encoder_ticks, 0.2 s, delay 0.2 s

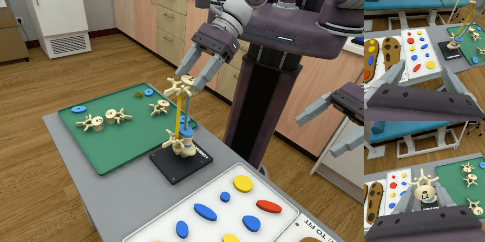R joints -35 12 46 98 -99 33 -36, 470 -46 279, 66 -20 -72, -30 -95 0, 53. L joints 37 3 74 92 96 47 11, 396 243 218, 61 -46 -65, -63 -77 -5, 94. Torso joints 817. Base. Camera 876 191 532, -66 -41 -63, -57 82 6
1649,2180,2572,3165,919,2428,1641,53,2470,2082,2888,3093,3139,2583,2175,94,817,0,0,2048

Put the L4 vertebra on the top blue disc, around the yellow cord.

1662,2292,2701,3018,777,2436,1803,49,2467,2080,2886,3095,3139,2581,2179,94,816,0,0,2048
